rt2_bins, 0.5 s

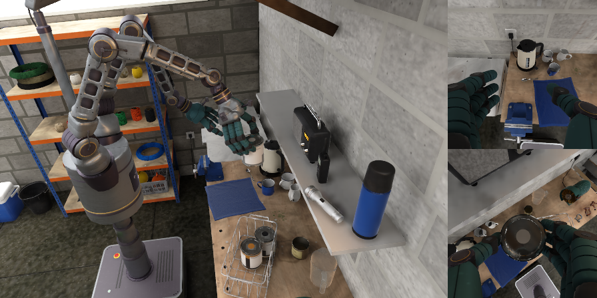R 821 -273 1477, 43 -28 -86, -56 -83 -1, 98, tips 0 -62 231, 37 57 234, 0 64 235, -37 56 234. L 696 252 1278, 72 4 -69, 4 -100 -1, 126, tips 0 78 232, 37 -75 234, 0 -76 234, -37 -76 234. Camera 623 -1464 2273, 5 82 -56, 99 -11 -7

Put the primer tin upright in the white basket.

0 112 59 64 128 128 106 150 128 128 128 128 128 128 128 128 128 128 128 128 128 128 128 128 128 128 96 128 128 128 128 128 128 128 128 128 128 128 128
